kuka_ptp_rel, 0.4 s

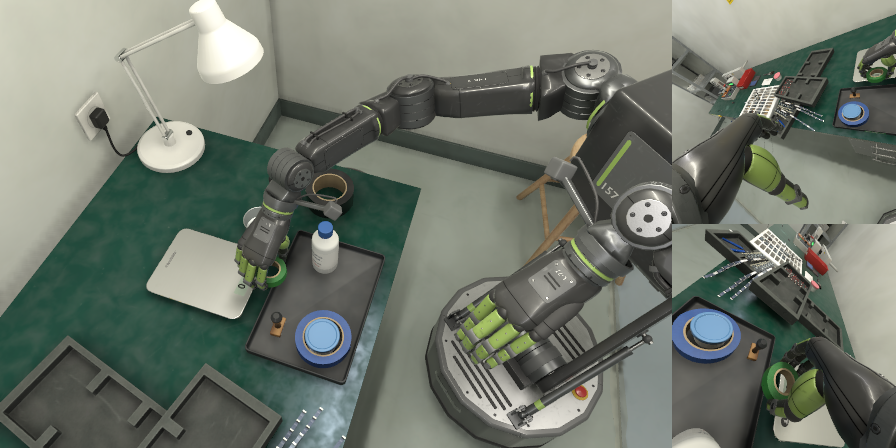R joints 71 36 -66 55 82 -55 -21, 668 -262 97, 1 0 -100, 84 54 1, 53, tips 16 12 124, 21 79 125, 4 80 126, -13 72 121, -28 74 109. L joints 115 33 -84 110 -99 93 -103, 458 78 360, 0 0 -100, -100 0 0, 96, tips 15 12 123, 21 -106 124, 4 -106 125, -13 -107 122, -28 -104 102. Torso joints 366. Camera 780 202 955, -27 -49 -83, -90 44 3

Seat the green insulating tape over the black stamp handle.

R: PTP_REL {A1 2.40, A2 -4.96, A3 -2.14, A4 -5.16, A5 1.24, A6 0.45, A7 -1.41}
R: GRIP(37.9)
L: PTP_REL {A1 0.05, A2 0.01, A3 0.03, A4 0.03, A5 0.05, A6 0.04, A7 0.02}
